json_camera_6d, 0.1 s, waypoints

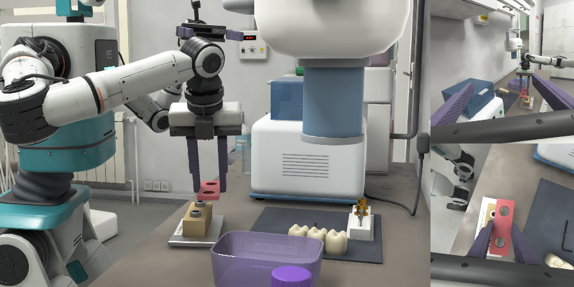R -10 79 1089, 5 87 48, 100 -1 -7, 39. L 1 -290 1509, 28 23 -93, -96 -1 -28, 128. Base. Camera 1203, -1 -99 -17
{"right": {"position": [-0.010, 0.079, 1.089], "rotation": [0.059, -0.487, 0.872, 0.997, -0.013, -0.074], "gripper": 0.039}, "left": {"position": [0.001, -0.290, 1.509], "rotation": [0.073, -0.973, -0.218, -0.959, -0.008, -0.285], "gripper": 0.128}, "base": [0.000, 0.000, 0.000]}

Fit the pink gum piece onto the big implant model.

{"right": {"position": [-0.030, 0.090, 1.086], "rotation": [0.065, -0.492, 0.868, 0.997, -0.003, -0.076], "gripper": 0.033}, "left": {"position": [0.001, -0.290, 1.509], "rotation": [0.073, -0.973, -0.219, -0.958, -0.008, -0.286], "gripper": 0.128}, "base": [0.000, 0.000, 0.001]}
